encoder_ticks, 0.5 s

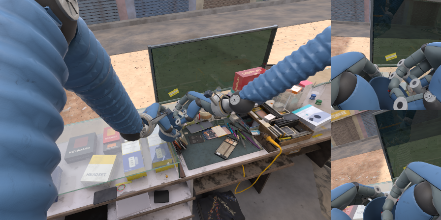R joints 118 17 32 102 -7 25 19, 791 3 286, 15 71 -69, 98 -18 2, 0, tips 30 63 176, 34 85 178, 11 72 104, -18 68 93. L joints 124 -4 9 99 -32 30 58, 794 18 247, 12 -59 -80, -99 -8 -9, 93, tips 27 -17 198, 37 -136 200, 7 -136 200, -22 -132 194. Torso joints 367. Camera 205 153 806, 78 -14 -61, -24 -97 -8
3395,2247,2407,3204,1970,2328,2270,0,30,63,176,34,85,178,11,72,104,-18,68,93,3464,1998,2145,3178,1683,2393,2705,93,27,-17,198,37,-136,200,7,-136,200,-22,-132,194,367

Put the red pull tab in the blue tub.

3397,2247,2407,3206,1971,2330,2270,1,30,52,176,33,97,178,11,70,111,-18,65,104,3463,1998,2145,3177,1682,2392,2705,78,27,-28,198,37,-129,200,7,-132,200,-22,-130,193,367
